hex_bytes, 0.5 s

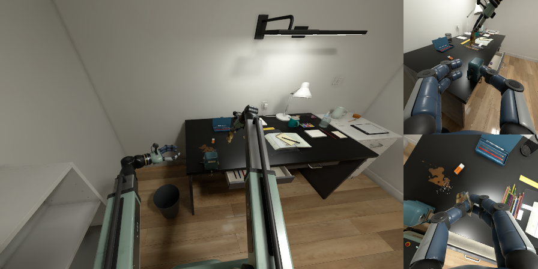R 229 541 787, -15 84 52, 83 -17 52, 0, tips 0 -7 146, 12 6 148, -12 5 147. L -147 540 565, 80 20 56, 57 0 -82, 30, tips 0 24 146, 12 -23 146, -12 -23 146. Camera 1535, 0 60 80, 100 0 0

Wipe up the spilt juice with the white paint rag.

8548289A16A1751C05FFF8008008008008008008008008007DB7F36CA7D4825815C22800800800800800800800800800
